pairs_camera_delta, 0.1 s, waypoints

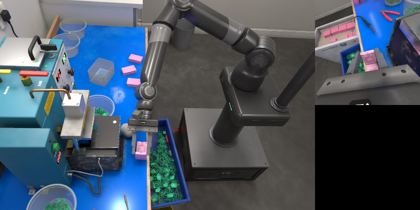R -61 172 855, -7 99 -9, -100 -7 -4, 44. Camera 856, 8 -62 -78

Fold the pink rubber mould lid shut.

position x=+0 y=-11 z=+12 rotation rx=+6.7 ry=+0.7 rz=+0.2 grip=-2
